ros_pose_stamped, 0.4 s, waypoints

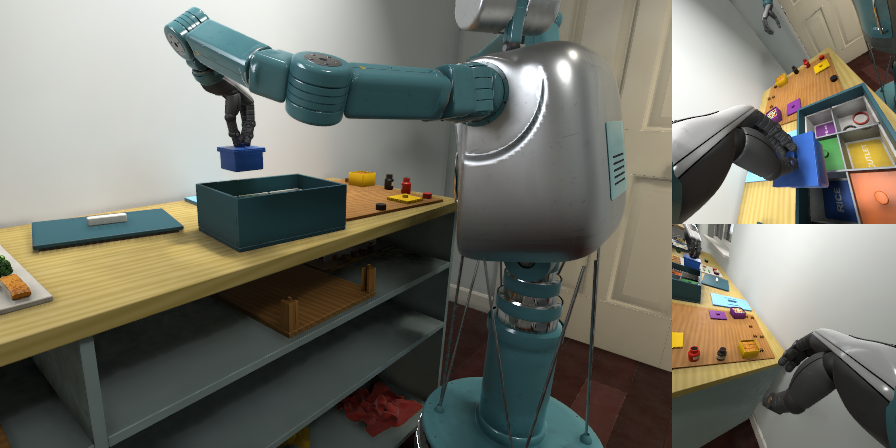R 499 -371 1042, -5 32 -95, 81 57 15, 48, tips 15 15 124, 21 78 126, 4 78 125. L 485 465 994, -2 -5 -100, -35 94 -4, 7, tips 14 -34 124, 24 -54 126, 6 -57 125. Base. Camera -266 1022 1068, 63 -73 -27, -75 -66 2
right_pose: {position: {x: 0.4988, y: -0.3712, z: 1.0422}, orientation: {x: -0.445, y: -0.880, z: -0.134, w: 0.096}}
right_gripper: {position: 0.0480}
right_thumb: {thumb_x: 0.0153, thumb_y: 0.0155, thumb_z: 0.1245}
right_index: {index_x: 0.0211, index_y: 0.0784, index_z: 0.1256}
right_middle: {middle_x: 0.0041, middle_y: 0.0784, middle_z: 0.1253}
left_pose: {position: {x: 0.4851, y: 0.4651, z: 0.9942}, orientation: {x: 0.176, y: -0.984, z: 0.024, w: 0.012}}
left_gripper: {position: 0.0071}
left_thumb: {thumb_x: 0.0144, thumb_y: -0.0338, thumb_z: 0.1242}
left_index: {index_x: 0.0244, index_y: -0.0544, index_z: 0.1257}
left_middle: {middle_x: 0.0064, middle_y: -0.0574, middle_z: 0.1254}
base: {forward: 0.0000, left: 0.0000, turn_left: 0.000}

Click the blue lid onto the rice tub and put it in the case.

right_pose: {position: {x: 0.4988, y: -0.3715, z: 1.0420}, orientation: {x: -0.445, y: -0.880, z: -0.134, w: 0.097}}
right_gripper: {position: 0.0483}
right_thumb: {thumb_x: 0.0156, thumb_y: 0.0148, thumb_z: 0.1245}
right_index: {index_x: 0.0211, index_y: 0.0785, index_z: 0.1258}
right_middle: {middle_x: 0.0042, middle_y: 0.0786, middle_z: 0.1254}
left_pose: {position: {x: 0.4827, y: 0.5012, z: 0.9765}, orientation: {x: 0.166, y: -0.986, z: 0.021, w: 0.014}}
left_gripper: {position: 0.0000}
left_thumb: {thumb_x: 0.0158, thumb_y: -0.0489, thumb_z: 0.1198}
left_index: {index_x: 0.0224, index_y: -0.0474, index_z: 0.1229}
left_middle: {middle_x: 0.0060, middle_y: -0.0514, middle_z: 0.1227}
